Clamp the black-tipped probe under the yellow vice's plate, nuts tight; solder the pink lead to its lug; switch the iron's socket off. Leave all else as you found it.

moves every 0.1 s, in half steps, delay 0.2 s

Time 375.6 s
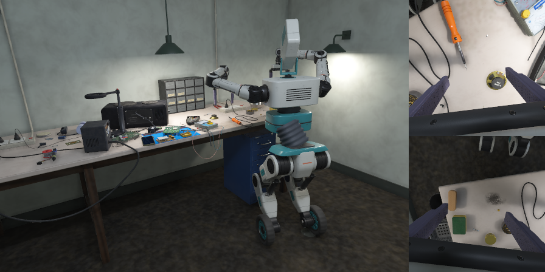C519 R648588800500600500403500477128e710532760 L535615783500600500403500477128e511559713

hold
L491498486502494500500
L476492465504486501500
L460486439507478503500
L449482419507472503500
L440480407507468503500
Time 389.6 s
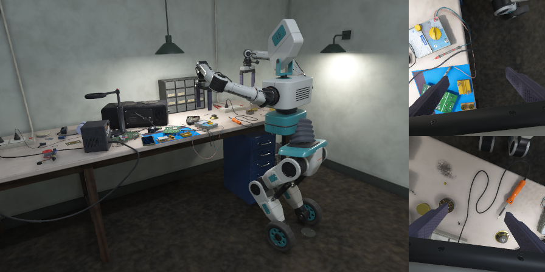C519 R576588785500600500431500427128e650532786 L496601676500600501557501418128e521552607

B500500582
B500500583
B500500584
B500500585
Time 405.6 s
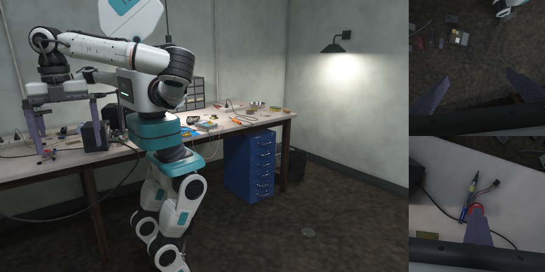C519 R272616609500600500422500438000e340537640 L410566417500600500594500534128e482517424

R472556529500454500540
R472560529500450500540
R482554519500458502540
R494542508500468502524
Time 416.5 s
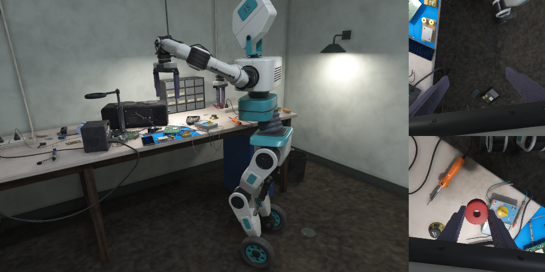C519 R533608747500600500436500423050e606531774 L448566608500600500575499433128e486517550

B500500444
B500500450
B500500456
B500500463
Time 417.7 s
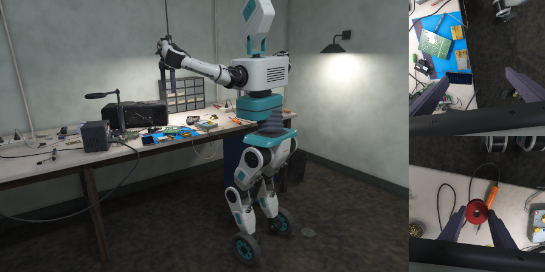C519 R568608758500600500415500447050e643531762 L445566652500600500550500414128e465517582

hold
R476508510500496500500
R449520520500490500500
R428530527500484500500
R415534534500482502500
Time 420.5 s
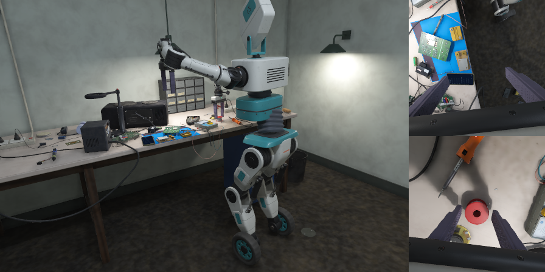C519 R525641775500600499433500425068e594548761 L445567653499600499542500409128e465517583

R500500500 L501516524498542502500e496490517
L502518526498550502500
L502522528497556503500
L503522532497560503500
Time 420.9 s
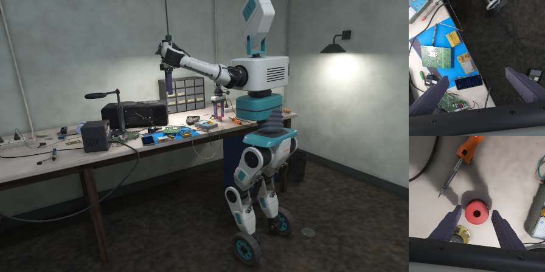C519 R525641775500600499433500425068e594548761 L445570657498600498518499402128e464516586

L506524536496564501500e495496530
L506528537496568499500e495496532
L509532539496572499500e493500534
L511534541496576501500e493504534
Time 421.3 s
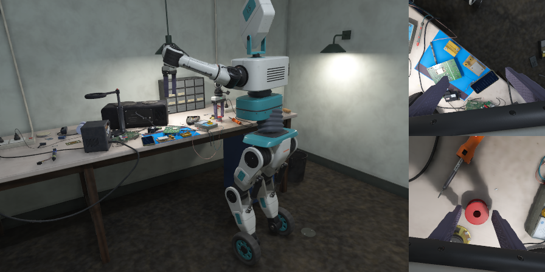C519 R525641775500600500433500425068e594548761 L446575665496600497467496406128e462516594

L514534542496578501500e493506534
L518536543496580499500e494506536
L520540543495582497500e494508538
R500500500 L522542542495582497500e494510538
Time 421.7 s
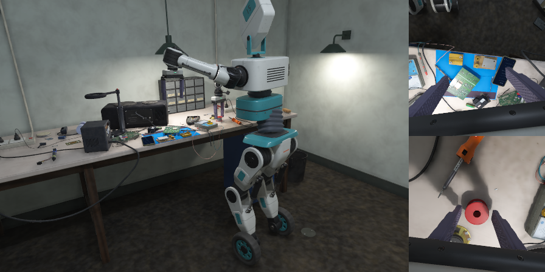C519 R525641775500600500433500425068e594548761 L449582672494600496425493434128e461516600

L524542542497580497500e496510536
L528540541497580497500e496514536
L529542538497580497500e496516536
L529542537499576496500e497516533
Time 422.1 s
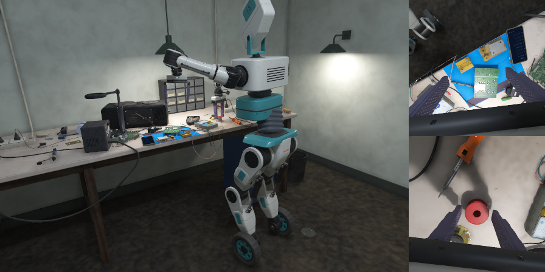C519 R525641775500600500433500425068e594548761 L454592683494600496400494498128e459519612

L530540534499572496500e499516531
L534536531499570496500e499518531
L533534529499564496500e498518529
L531534526501560496500e500516527
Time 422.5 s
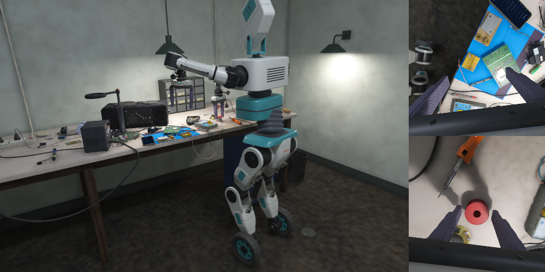C519 R525641775500600500433500425068e594548761 L461601691495600498415497553128e459523619

L528532524501554496500e501514522
L527526520501548496500e501514520
L524522517501542496500e500514518
L522520514502534498500e501510514
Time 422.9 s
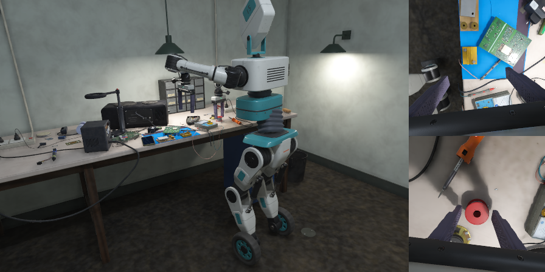C519 R525641775500600499433500425068e594548761 L468608696498600499446500584128e459526625

L517516511502526498500
L514510507500520498500
L508506506500512500500
L505504503500506500500
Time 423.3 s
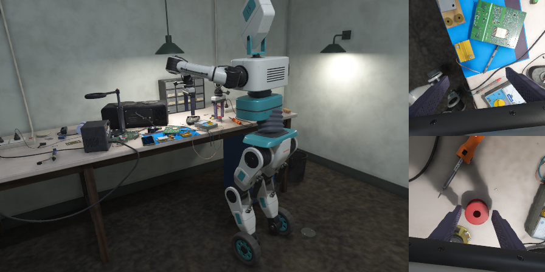C519 R525641775500600499433500425068e594548761 L472612699500600500468500595128e459528628

hold
hold
hold
R500478500 L507518513502514500460
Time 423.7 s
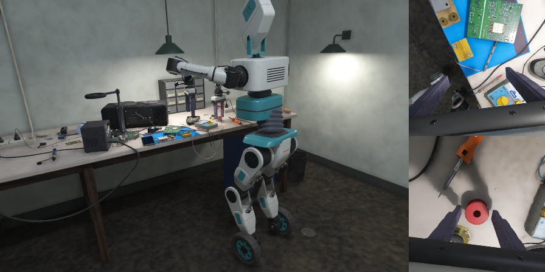C519 R525641775500600499433500425068e594548761 L473613700500600500473500596128e459528628

R500454500 L514540527502530500460
R503434497500500502500 L518558535500540500460
R511426493502504502500 L518566535500546500500
R531440483508514506500 L514568526502546500460e510530537
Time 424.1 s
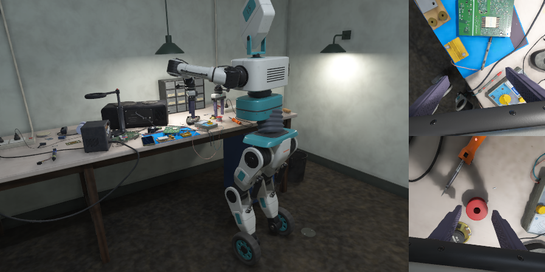C519 R525633775499600500433499425068e596543762 L476620704500600500491500600107e460533634

R551464470515524513478 L507564513502540500460e504530520
R571486459520532516500 L503552503502526502460e503526512
R579496449522538517500 L502540500502512502470e502518508
R584504446522538516500 L500522500500504500500e501512504
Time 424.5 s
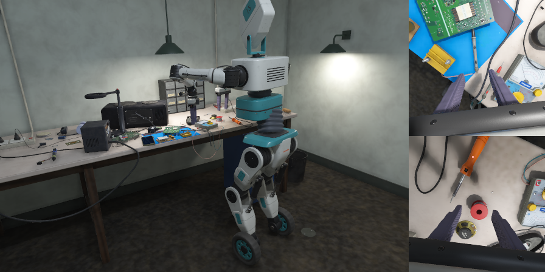C519 R535623770492599512422501438068e613534765 L478634708501600500520500598035e462540640

R579500449522536516500 Le500502502
R566512458519530510500
R549522470516522507500
R529534485
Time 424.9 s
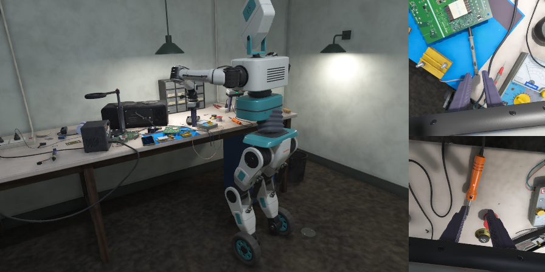C519 R552624759485594531408499460046e626533766 L478637708501600500522500597024e462541640

R511536495502504500500
R502524500
R500510498
hold
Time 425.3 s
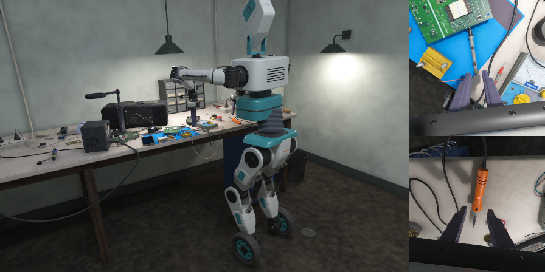C519 R556631757486592536406500465046e624537766 L478637708501600500522500598024e462541640

hold
L498524498
L497546497
L500548498
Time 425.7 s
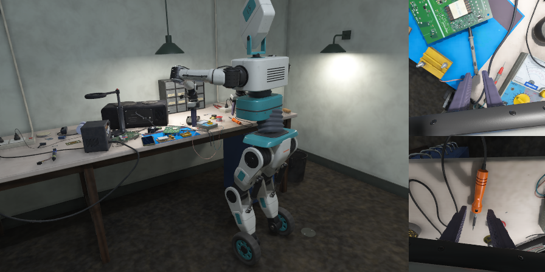C519 R556631757486592536406500465046e624537766 L477639708500600500522500598024e462542640

L500534500500500500476
L500518500
L500506500
L500502500
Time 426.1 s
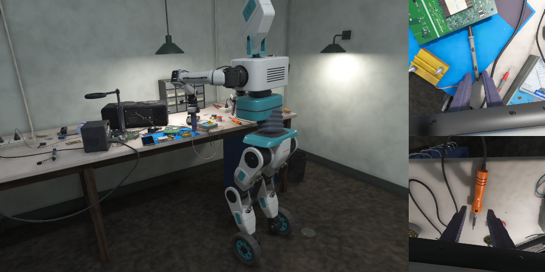C519 R556631757486592536406500465046e624537766 L477647708501600500522500598024e463547641

hold
hold
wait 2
L510494498499500496500
L520488496498500490500
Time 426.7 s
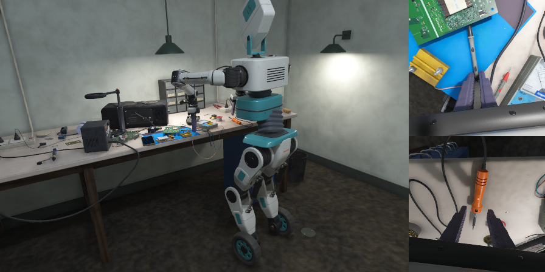C519 R556631757486592536406500465046e624537766 L477647708500600500522500598012e463547641

L525484494497500486500
L523480495497500486500
L514466497498496492500
L503454495500488498500
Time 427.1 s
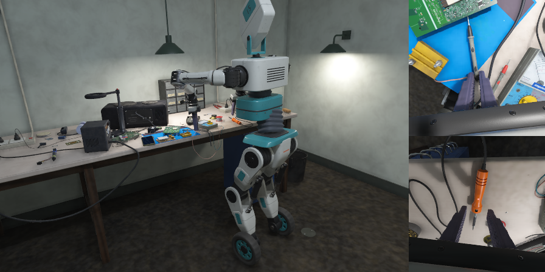C519 R556631757486592536406500465046e624537766 L482643707509600498522500598012e462547640

L490456484501468504500e490462476
L479468470500446508500
L469484456500432508500
L465498446498430509500
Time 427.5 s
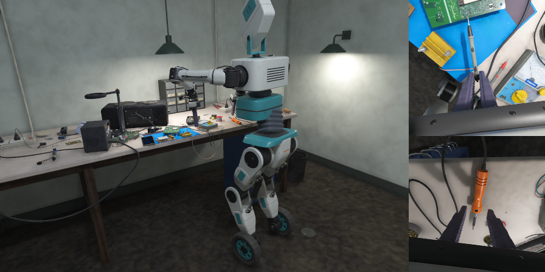C519 R556631757486592536406500465046e624537766 L480635703507600501498500600012e460540635

L468504450497438507500
L475504461495450505500
L487504478497472503500
L494502493498490502500
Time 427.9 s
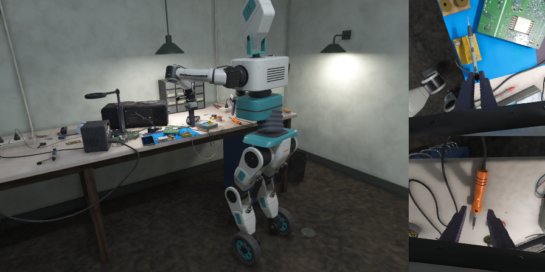C519 R556631757486592536406500465046e624537766 L474635693501600501453500588012e457538625

Le500494502
hold
hold
L502524500
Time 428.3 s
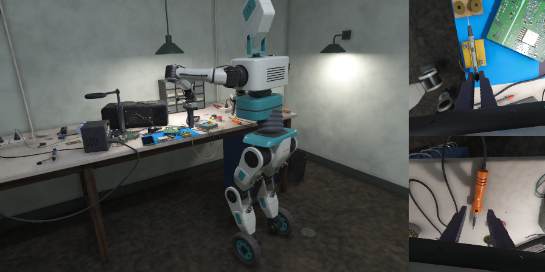C519 R556631757486592536406500465046e624536766 L473635692500600500449500586012e457538624

L502542500
L500542500
L500530502500500500512
L500516500
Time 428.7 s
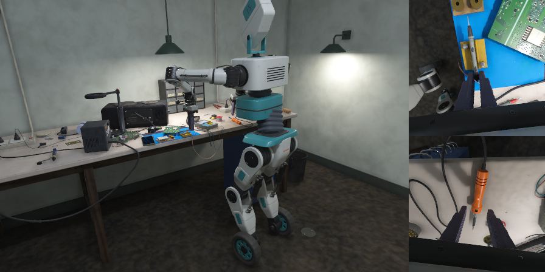C519 R556631757486592536406500465046e624536766 L473642692500600500450500586012e457541626

L500506500
L500502500
hold
hold
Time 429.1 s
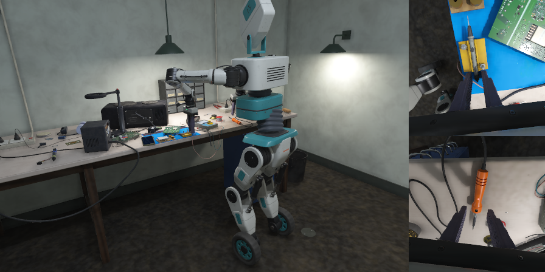C519 R556631757486592536406500465046e624536766 L473644692500600500449500586024e457543627

hold
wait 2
L500476500e498484492
Re504504499 L495452497500500500540e497468486
L477444487500502500500
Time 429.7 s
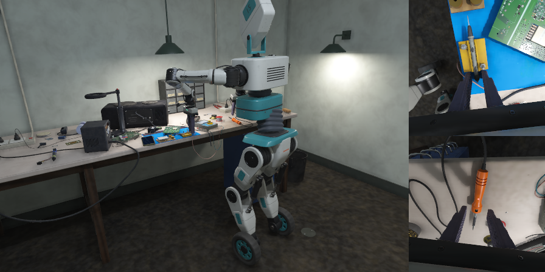C519 R556631757486592536406500465046e624536766 L473642692500600500450500586024e457542626

L453454472
L429472459500504500500
L413496450500506500500
L408506447500506500500e495508444
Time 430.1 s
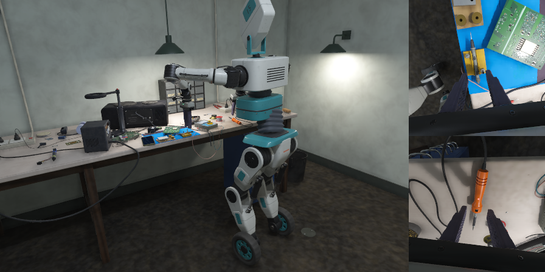C519 R556631757486592536406500465046e624537766 L464632686500600500451500587062e456537617

L408508447500506500500e499504449
L410506449e499506461
L417504451498504500500e501506467
L429504459498506502500e501508475
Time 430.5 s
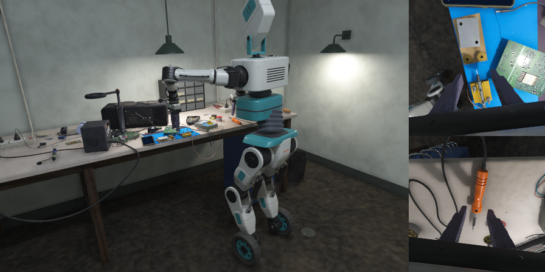C519 R556631757486592536406500465046e624537766 L446634676501600501455500589064e455538608

L441506464500504502500e500504484
L453504474500502500500e501504487
L463500482500502500500e501504494
L481502490
